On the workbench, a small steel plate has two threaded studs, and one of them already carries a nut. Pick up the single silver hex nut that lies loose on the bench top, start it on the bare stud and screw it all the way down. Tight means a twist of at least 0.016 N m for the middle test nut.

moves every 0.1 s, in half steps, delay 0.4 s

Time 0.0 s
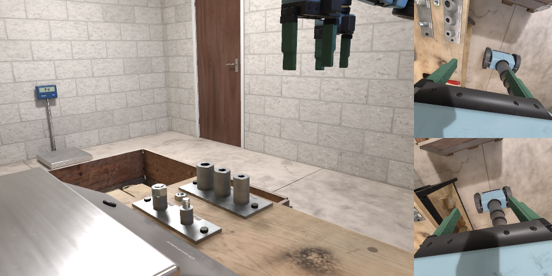C514 R582514472500600500574500567110e649472504 L546511405501600500575500566110e555454331

hold
L498500500
L493500497502496500500
L482498493504490501500
L469496487504484501500
L458496481506480501500e504516479
L449500477509474502500e507524472
L442502472511468502500e505534471
L435508465510464500500e502542469
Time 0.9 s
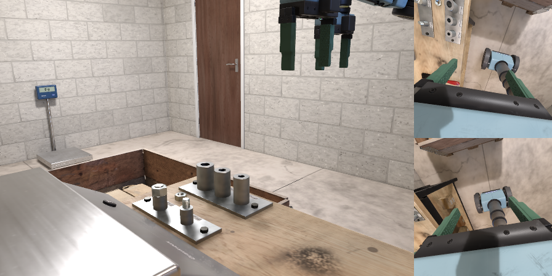C514 R582514472500600500574500567110e649472504 L543511404500600502572499570110e555456329

L430514462510462498500e501546471
L430522460509462496500e498552476
L432530462509460496500e494558481
L434540463507460495500e490564488
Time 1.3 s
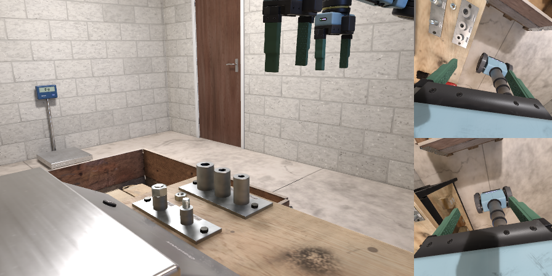C514 R582514472500600500574500567110e649472504 L534511400499600507558495581110e556461325

L437548469505462493500e485566497
L441556476504466491500e483562505
L446558486501468492500e478558514
L452558495497470493500
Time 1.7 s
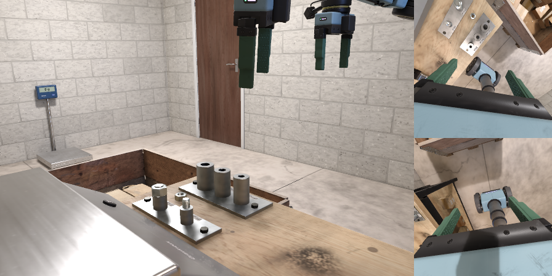C514 R582514472500600500574500567110e649471504 L517517391498599515529486595110e555476319

L456556504495474493500
Re502500500 L461552509493478493500e474540535
L464546515493480495500e474528537
L465536519489482498500e473520542
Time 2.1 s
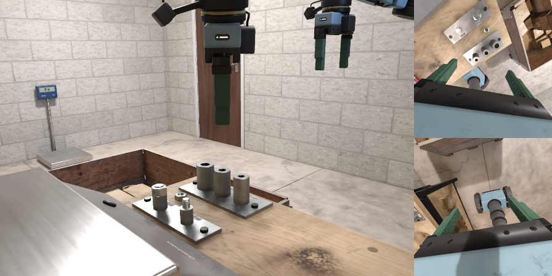C514 R582514472500600500575500567110e649472504 L504529387501599517503483599110e550489321

L471532520487486498500e475516543
L473520519490488502500e480508536
L479514516490490502500e484506534
L482508512491492504500e485502529
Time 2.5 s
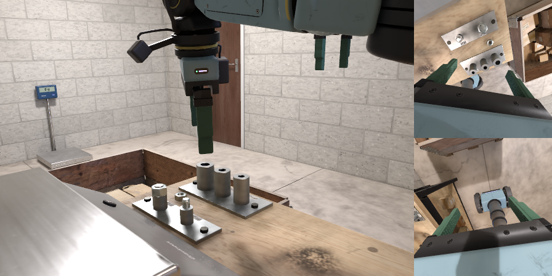C514 R582514472500600500574500567110e649471504 L497538388503599513488488599110e546495327

L485506509493494503500e488496523
L489502508494496503500
L493500505
L496502503500498500500
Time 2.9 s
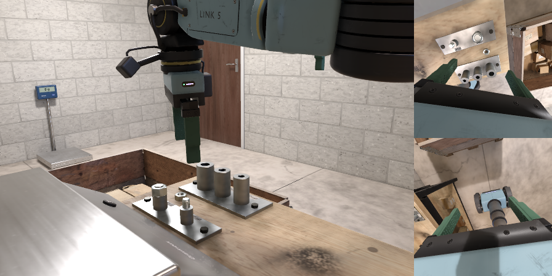C514 R582514472500600500574500567110e649471504 L491544393502600503478497598110e541497338

hold
hold
hold
L500516500500502500460
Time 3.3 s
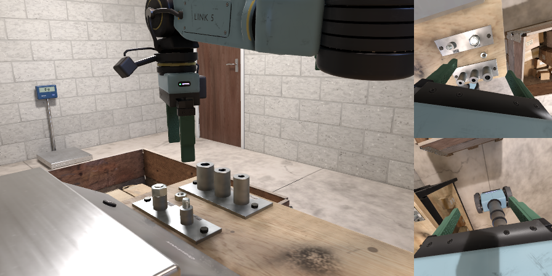C514 R582514472500600500574500567110e649471504 L489544394500600500476500597110e540497340

L498534500500504500460
L498546500500506500460
L498552500500508502460
L498550500500506502460
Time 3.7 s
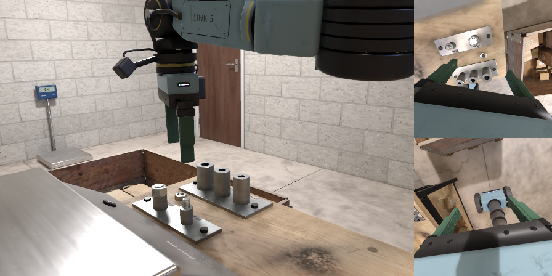C514 R582514472500600500574500567110e649471504 L489545394500600500476500597104e540498340

L498546500500502500469
L498540500
L498532500
L500524500
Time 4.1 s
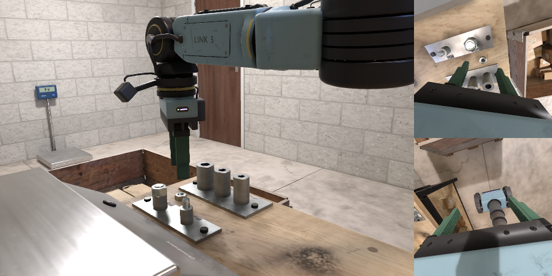C514 R582514472500600500574500567110e649471504 L488556394500600500480500598047e540500340

L500518500
L500514500
L500510500
hold
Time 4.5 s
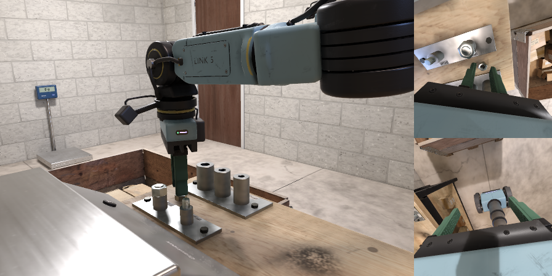C514 R581514472500600500574500567110e649471504 L488563394500600500480500598030e540502341

hold
hold
L500500500500500500480
hold
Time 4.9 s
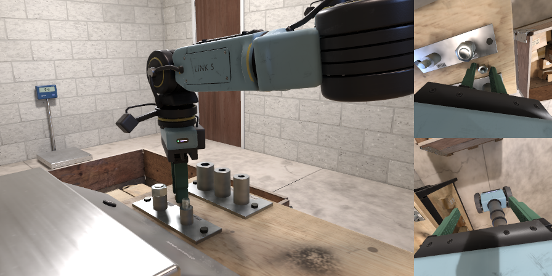C514 R581514472500600500575500567110e649471504 L488566394500600500480500598030e540503341

hold
hold
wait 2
L500494500
L500484500
